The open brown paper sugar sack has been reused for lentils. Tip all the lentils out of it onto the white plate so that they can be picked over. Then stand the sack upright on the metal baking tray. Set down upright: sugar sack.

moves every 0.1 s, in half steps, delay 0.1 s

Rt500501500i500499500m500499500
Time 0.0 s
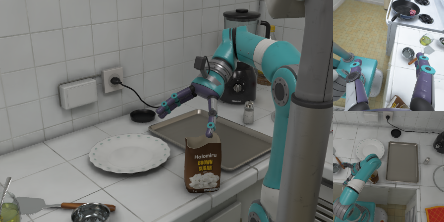C523 R508588438446560441421488561106t500437622i510562623m490562623e557560408

R508504507500504500500t500509500i500491500m500491500
R520510516498510502500t500509502i500496501m500496501
R535518527497520507500t500517504i500487503m500487503
R547524539498530509500t500502499i500497499m500497499
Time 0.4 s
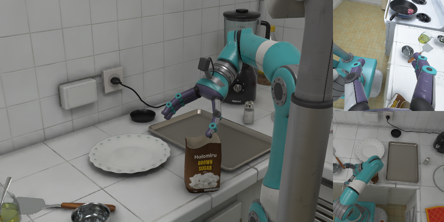C523 R511590440442558443425488565098t500444623i510557624m490557624e557560408

R552528544498534511500i500498499m500498499
R553528546499536513500t500496497i500501498m500501498
R553530546501536512500t500500499
R552530544501536512500t500516502i500487502m500487502
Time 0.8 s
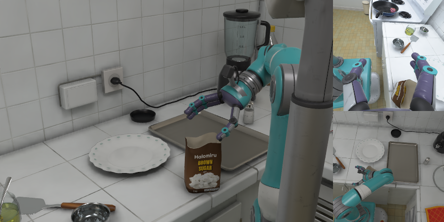C523 R522595450424551460446483582092t500446623i510553624m490553624e555560407

R555532546501536512500t500501500i500499500m500499500
R558536549499536513500t500512501i500491501m500491501
R558544553497534513500t500493498i500505498m500505498
R559554557493532514500i500504499m500504499
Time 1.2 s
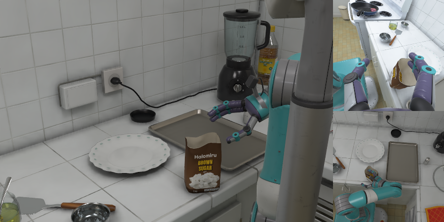C523 R533602460411542482471479593077t500455624i510547624m490547624e556560413

R554566560486524513500
R544578560482514512500
R527586558478506511500
R511588551477500507500
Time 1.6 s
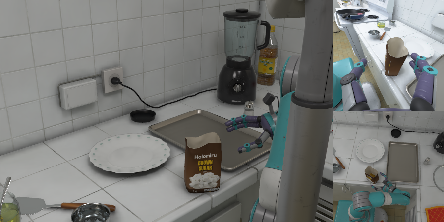C523 R544617473405531491487488598089t500448622i510551624m490551624e566562429

R500576537480498504500
R497552523488500503500
R498528511494500501500
R501512504
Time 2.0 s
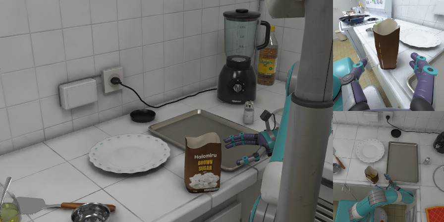C523 R544631480404525487486499599089t500448622i510551623m490551623e574570445

hold
hold
R498502498500502498500
R489512496
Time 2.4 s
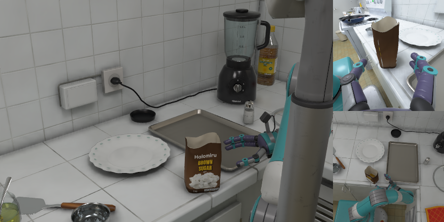C523 R544632480404526487486500599089t500448622i510551623m490551623e575571447

R478524492500502500500
R461532490500504500500
R446532489
R443522490500502498500
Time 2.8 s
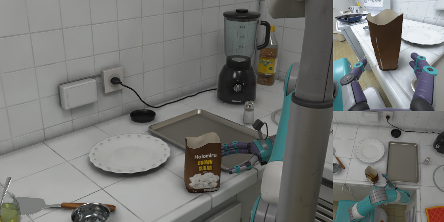C523 R538637478404526489488500599089t500448622i510551623m490551623e574571448

R445512491t500506501i500497500m500497500
R449506492i500496500m500496500
R456504495t500506500
R469502497i500496500m500496500
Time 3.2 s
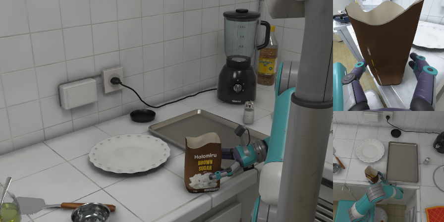C523 R526640477404526489489501599082t500452623i510549623m490549623e569570448

R481502498t500501500i500496500m500496500
R492500500i500496500m500496500
Rt500501500i500496500m500496500
Ri500501500m500501500
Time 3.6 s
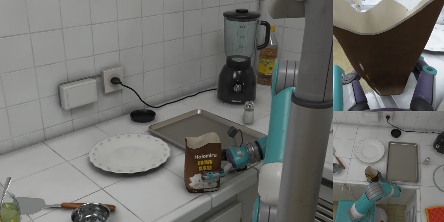C523 R522640476404526489489501599075t500454623i510544623m490544623e566570448

Rt500507500i500494500m500494500
Rt500501500i500497500m500497500
Rt500503500i500496500m500496500
Rt500502500i500496500m500496500
Ri500496500m500496500
Rt500503500i500496500m500496500
Rt500503500i500495500m500495500
Rt500503500i500495500m500495500
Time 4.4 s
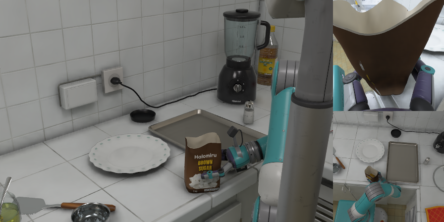C523 R522640476404526489489501599062t500460622i510537623m490537623e566570448

Rt500498500i500495500
Rt500509499i500493499m500493499
Rt500524496i500483497m500483497
Rt500537490i500474494m500474494
Rt500536490i500473494m500473494
Rt500537488i500470492m500470492
Ri500470492m500470492
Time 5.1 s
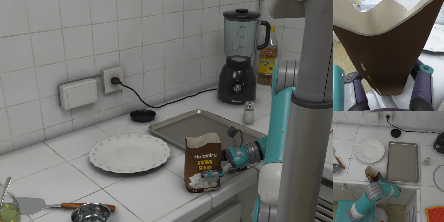C523 R522640476404526489489501599053t500465622i510532623m490532623e566570448

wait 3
R500490500
R498480500
R492462502500498502500
R483448506498494500500
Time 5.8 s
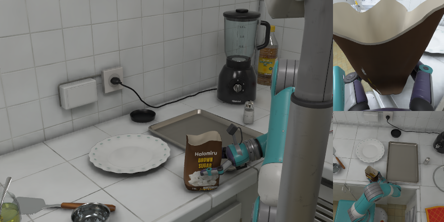C523 R522637476404527489489501599053t500465622i510532623m490532623e566569447

R470448511489494498500
R456460514477496497500
R450474515469500497500
R450484515464502495500
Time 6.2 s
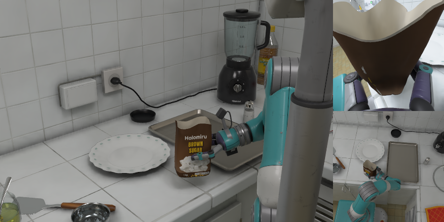C523 R514628479405527482485512598053t500465622i510532623m490533623e561566443

R450490517464502493500
R450494517466504493500
R448498515466504493500
R448498515466504493500
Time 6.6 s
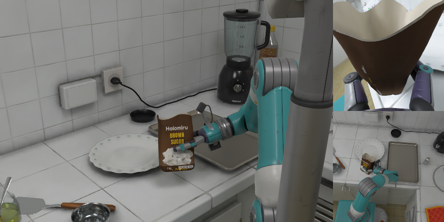C523 R503627482406526477488538592053t500465622i510532623m490533623e557567446

R450500517465504491500
R452504516465506491500
R452504514467506491500
R452506514467506491500
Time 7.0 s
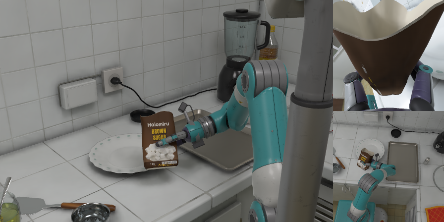C523 R492628485407526473494561579053t500465622i510533623m490533623e552570450

R456506514465508491500
R460506515467508489500
R462506512467508489500
R464508512467508491500
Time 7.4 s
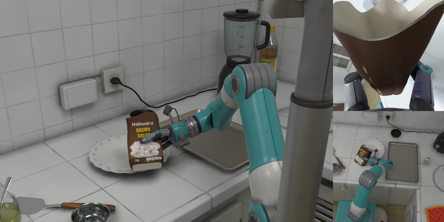C523 R482629488408526470502579562053t500465622i510533623m490533623e547573454

R473506510474506491500
R483504508482504494500
R492500502491502496500
hold
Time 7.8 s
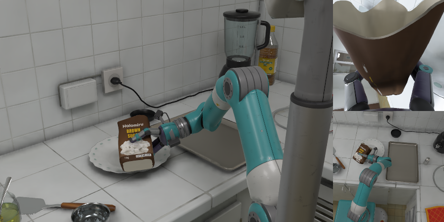C523 R477631490409526469509588547053t500465622i510533623m490533623e543576457

R502496500500502500500
hold
R502498500
hold
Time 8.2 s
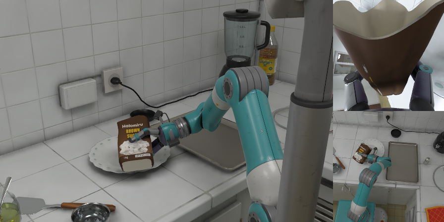C523 R476631490409526469510588546053t500465622i510533623m490533623e543576457

hold
hold
hold
hold
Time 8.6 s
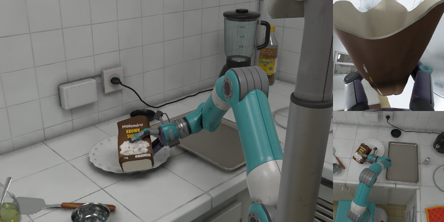C523 R477631490409526469510588547053t500465622i510533623m490533623e543576457

hold
R500500498491502498500
R498502498485504495500
R496506499476506493500
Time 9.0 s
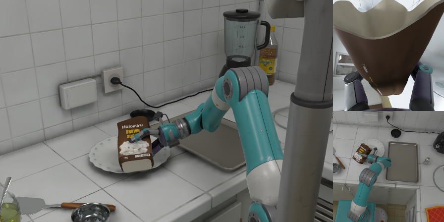C523 R476632489409526469511590543053t500466622i510533623m490533623e543576457

R494506499469508490500
R494504501465510489500
R492502502463510491500
R493500504463510491500
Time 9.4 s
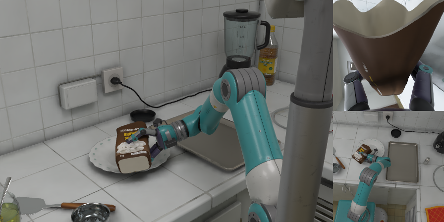C523 R475633490408525469520596520053t500466622i510533623m490533623e542577458

R493496506464510493500
R494494510466508493500
R494492511468508495500t500536487i500469491m500469491
R494492511471508496500
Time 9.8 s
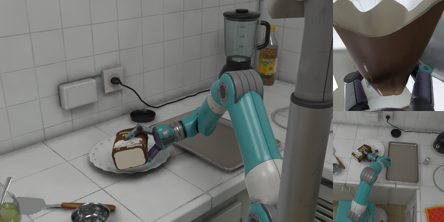C523 R473633491408522469525596493053t500466622i510533623m490533623e541579460

R496492509472506496500
R496490511474504495500
R497490513475504497500
R497490513475506497500
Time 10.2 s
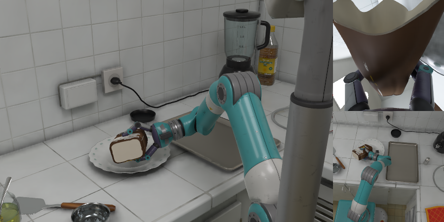C523 R472632494407519468528592472053t500466621i510534623m490534623e540580462

R497490513475506497500
R497488513477504497500
R497488515477504497500
R497488515475504499500
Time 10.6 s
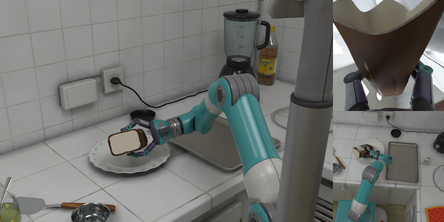C523 R471630497406515468529585455053t500466621i510534623m490534623e540582464

R499488516475504499500
R498488519473504498500
R498486521469504498500
R499484525467502497500
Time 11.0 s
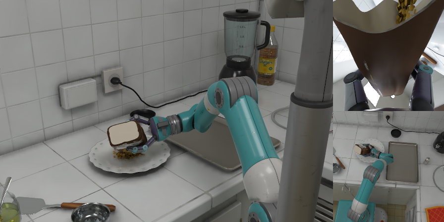C523 R470628501406510469528573438053t500466621i510534623m490534623e540585466

R498482527465502497500
R498482529463502498500
R498482531461502498500
R498484531463502498500
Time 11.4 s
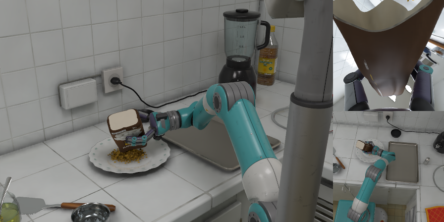C523 R469625507405504468529553420053t500466621i510534623m490534623e539589470

R498484531463502500500
R500484529463500500500
R500486527467500499500
R500490520475500499500
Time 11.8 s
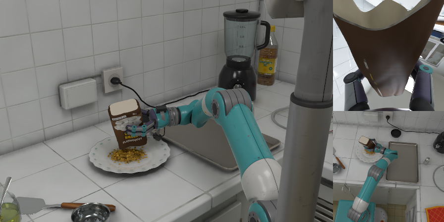C523 R469622514405496468529529409053t500466621i510534623m490534623e539595474

R501492512484500499500
hold
R500496500498500500500
hold
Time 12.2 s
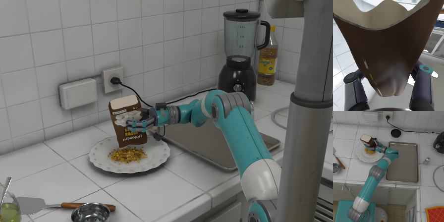C523 R469621516405493468530519406053t500466621i510534623m490534623e539598476

hold
R504496501506502501500
R509494502515502503500
R516494507526504507500
R523494511537504509500
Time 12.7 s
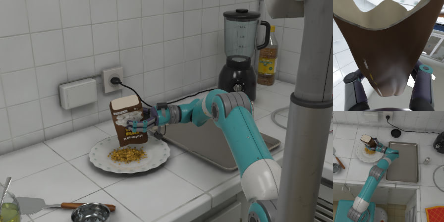C523 R470621516405494469528526408053t500466621i510534623m490534623e539598476

R532492514547506508500
R538492514553506509500
R542492515557506510500
R543494517557506510500
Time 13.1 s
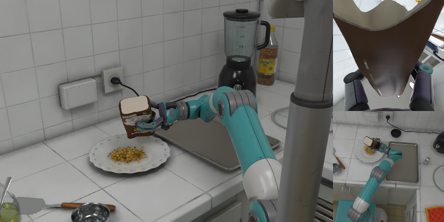C523 R477620520404498472522559422053t500466621i510534623m490534623e543597476

R543494519557508510500
R545494521557508508500
R547494521557506506500
R550496522557506506500
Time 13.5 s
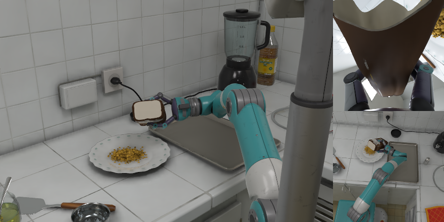C523 R487619524403503477513588454053t500466621i510534623m490534623e548595476

R550498522557506506500
R550496522558504504500
R552498522558504502500
R552498522556504502500
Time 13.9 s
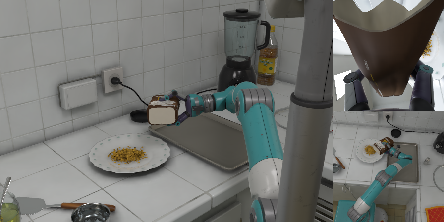C523 R497619530402508483509599494053t500466621i510534623m490534623e554595476

R552498522558504502500
R552500522558504502500
R552502522557504500500
R550502522557504498500
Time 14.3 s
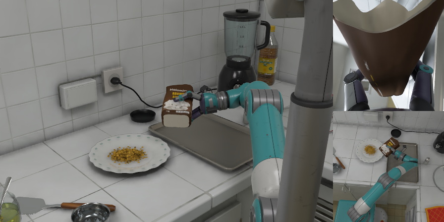C523 R509620535401512490508593536053t500466621i510534623m490534623e560596477

R550504522559502498500
R549506520558502496500
R547508521558502494500
R545506519558502494500
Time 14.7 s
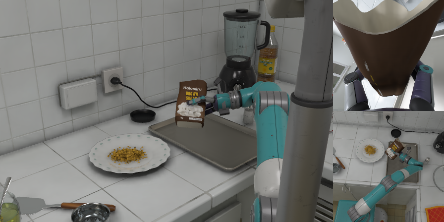C523 R519622540402518499511569572053t500466621i510534623m490534623e565597477

R545510519556500492500
R543512517555500490500
R543516517557500490500
R540518516555500488500
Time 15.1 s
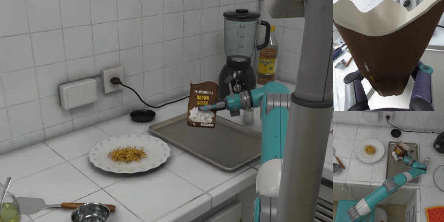C523 R529625544403522507515532594053t500466621i510534623m490534623e569599477

R538528516545502488500
R534536513535506490500
R526538509519506494500
R515534505
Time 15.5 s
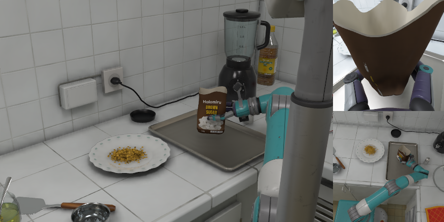C523 R537632548405526517518501598053t500466621i510534623m490534623e573600477

R509528502500502500500
R504520501
R502510500
R500504500
